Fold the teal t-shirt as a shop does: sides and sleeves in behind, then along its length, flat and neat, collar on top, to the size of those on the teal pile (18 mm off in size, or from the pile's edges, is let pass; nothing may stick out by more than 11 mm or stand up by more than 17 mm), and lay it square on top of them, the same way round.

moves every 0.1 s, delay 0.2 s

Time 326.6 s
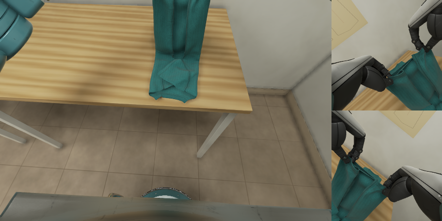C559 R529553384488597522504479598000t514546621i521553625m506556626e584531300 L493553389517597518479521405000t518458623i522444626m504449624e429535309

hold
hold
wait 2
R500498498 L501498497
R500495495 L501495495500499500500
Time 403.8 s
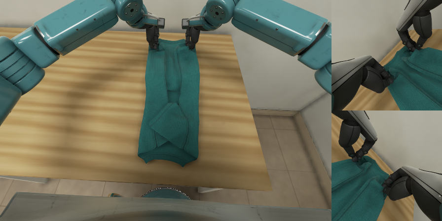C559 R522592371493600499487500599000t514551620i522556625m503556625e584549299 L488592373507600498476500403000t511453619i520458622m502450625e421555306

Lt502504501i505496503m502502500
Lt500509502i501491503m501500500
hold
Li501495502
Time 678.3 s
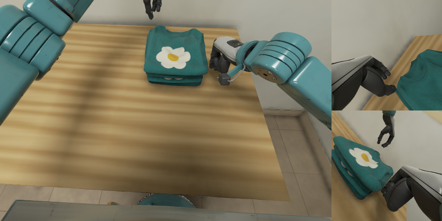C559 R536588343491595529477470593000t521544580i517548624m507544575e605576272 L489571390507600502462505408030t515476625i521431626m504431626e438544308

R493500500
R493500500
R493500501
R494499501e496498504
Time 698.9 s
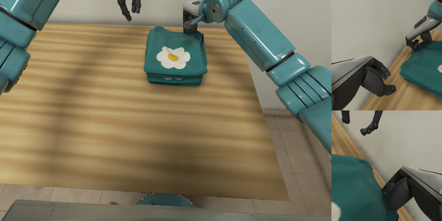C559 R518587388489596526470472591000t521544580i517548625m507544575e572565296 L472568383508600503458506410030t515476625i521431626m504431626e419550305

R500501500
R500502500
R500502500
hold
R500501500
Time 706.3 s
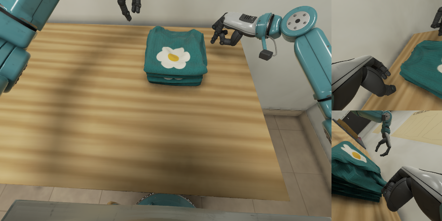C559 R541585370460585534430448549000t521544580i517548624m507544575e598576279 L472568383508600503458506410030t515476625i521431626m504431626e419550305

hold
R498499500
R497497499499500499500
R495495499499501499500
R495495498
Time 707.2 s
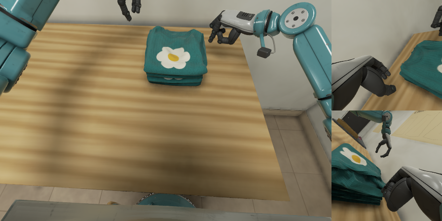C559 R538582369462587532430450551000t521544580i517548624m507544575e598575280 L472568383508600503458506410030t515476625i521431626m504431626e419550305

R490497498499501499500
R489499498
R487500498
R487501498
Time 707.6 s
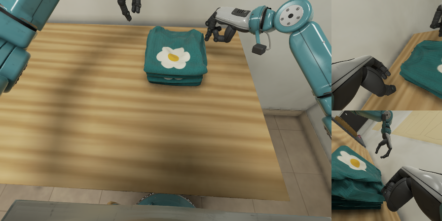C559 R534581368464588532430452553000t521544580i517548624m507544575e598574281 L472568383508600503458506410030t515476625i521431626m504431626e419550305

R488501498500501500500
R489501498
R492502499
R496504499
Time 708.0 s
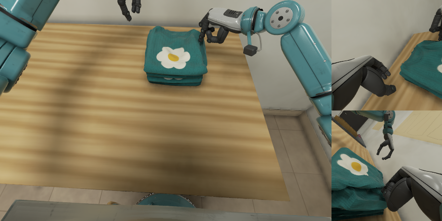C559 R529581367464588532431452554000t521544580i517548624m507544575e596575282 L472568383508600503458506410030t515476625i521431626m504431626e419550305

R498506499
R499507500
R499507500
R499506500
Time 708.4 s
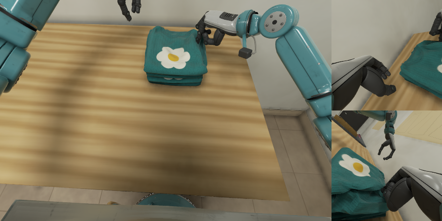C559 R527583367464588532431452554000t521544580i517548624m507544575e595576282 L472568383508600503458506410030t515476625i521431626m504431626e419550305

R500504500
hold
hold
hold
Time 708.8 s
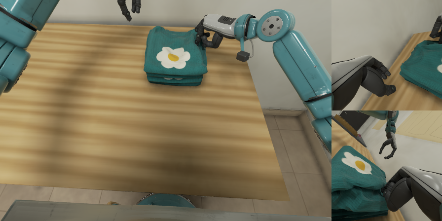C559 R527585367464588532431452554000t521544580i517548624m507544575e594577281 L472568383508600503458506410030t515476625i521431626m504431626e419550305

R500502500
R500504500
R500505500
R500504500
hold
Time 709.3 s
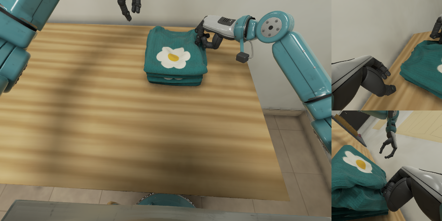C559 R527586367464588532431452554000t521544580i517548624m507544575e594577281 L472568383508600503458506410030t515476625i521431626m504431626e419550305

R500501500
R500501500i500501500
hold
R500501500
R502502500
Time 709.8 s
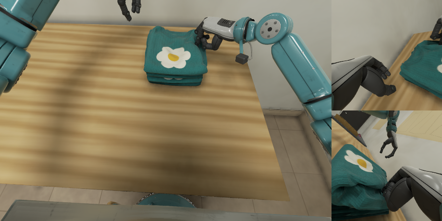C559 R527587367464588532431452554000t521544580i517547624m507544575e594577281 L472568383508600503458506410030t515476625i521431626m504431626e419550305

R503502499
R503501499i499503501
R503500500
R503501500i499503501
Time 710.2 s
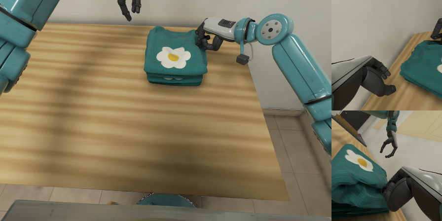C559 R527587367464588532431452554000t521544580i518546624m507544575e595578280 L472568383508600503458506410030t515476625i521431626m504431626e419550305

R503501500
R503501499
R503500499
R503501500i500499500
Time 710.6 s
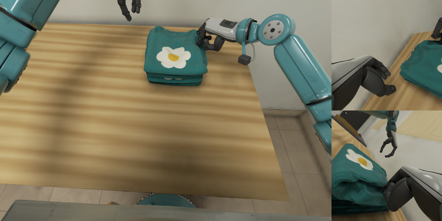C559 R529587367464588532431452554000t521544580i517550625m507544575e595578280 L472568383508600503458506410030t515476625i521431626m504431626e419550305

R503501500
R503501500i500498499
R503500499
R503501499
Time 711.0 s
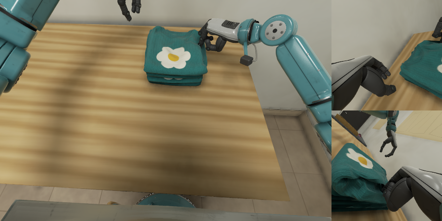C559 R530588366464588532431452554000t521544580i517549625m507544575e596578279 L472568383508600503458506410030t515476625i521431626m504431626e419550305

R502501499i500498500
R503501500i500499500
R502501500
hold
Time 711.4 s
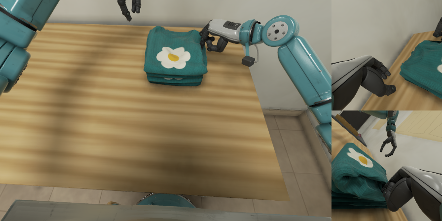C559 R531588366464588532431452554000t521544580i517548624m507544575e597578278 L472568383508600503458506410030t515476625i521431626m504431626e419550305

Ri500501500
hold
Ri500501500
hold
R501499500
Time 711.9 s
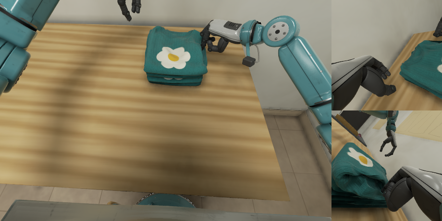C559 R531588366464588532431452554000t521544580i518546624m507544575e597578278 L472568383508600503458506410030t515476625i521431626m504431626e419550305

R501496500
R501493500
R502491499
R504491500i500502501
R506492503
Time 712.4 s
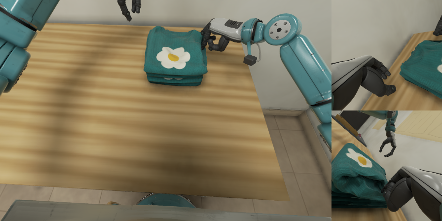C559 R532587366464588532431452554000t521544580i518546624m507544575e597577278 L472568383508600503458506410030t515476625i521431626m504431626e419550305

R509493506
R511495508
R511497509
R509499509
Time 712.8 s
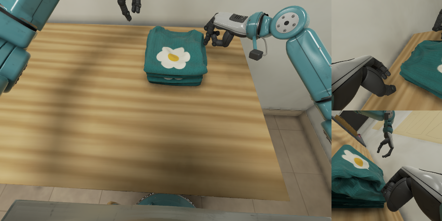C559 R534583367464588532431452554000t521544580i518547624m507544575e598575279 L472568383508600503458506410030t515476625i521431626m504431626e419550305

R508500509
R508502508
R507502507
R505502506
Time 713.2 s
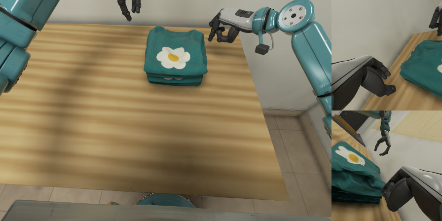C559 R539582371464588532431452554000t521544580i518548625m507544575e597574281 L472568383508600503458506410030t515476625i521431626m504431626e419550305

R503501505
R501501502
hold
hold
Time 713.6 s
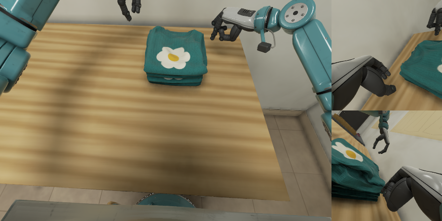C559 R541583373464588532431452554000t521544580i518548625m507544575e596573282 L472568383508600503458506410030t515476625i521431626m504431626e419550305

hold
R498499500
R496498501
R494497501
R493497500
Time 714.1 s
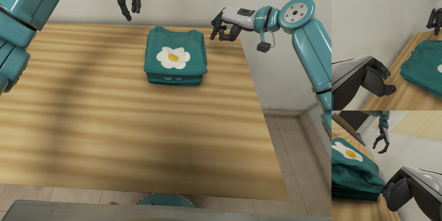C559 R540583374464588532431452554000t521544580i518548625m507544575e596573282 L472568383508600503458506410030t515476625i521431626m504431626e419550305

R491496500
R490497501
R489498501
R488499501
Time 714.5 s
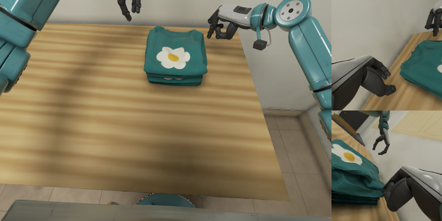C559 R537582374464588532431452554000t521544580i518548625m507544575e595572283 L472568383508600503458506410030t515476625i521431626m504431626e419550305

R487500500500499500500
R488501500
R491503501
R494505501
